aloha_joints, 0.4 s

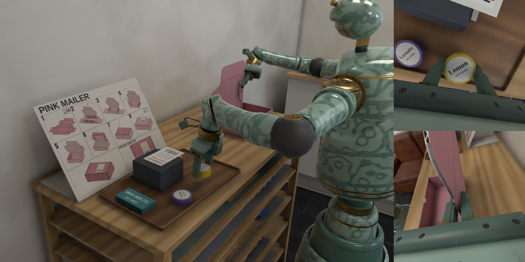R joints 80 41 -61 71 154 -91 -43, 579 -153 168, -4 87 -50, 100 5 0, 8. L joints 100 92 -97 120 108 -89 55, 396 442 62, 18 -1 -98, 0 -100 1, 57. Torso joints 300. Base. Camera -126 1254 606, 51 -76 -39, -83 -56 2
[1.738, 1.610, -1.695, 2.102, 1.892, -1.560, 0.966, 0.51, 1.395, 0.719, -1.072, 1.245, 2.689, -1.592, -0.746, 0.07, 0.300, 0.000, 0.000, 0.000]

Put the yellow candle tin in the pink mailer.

[1.803, 1.536, -1.543, 2.200, 2.102, -1.829, 1.238, 0.49, 1.394, 0.719, -1.072, 1.243, 2.690, -1.593, -0.746, 0.00, 0.300, 0.000, 0.000, 0.000]
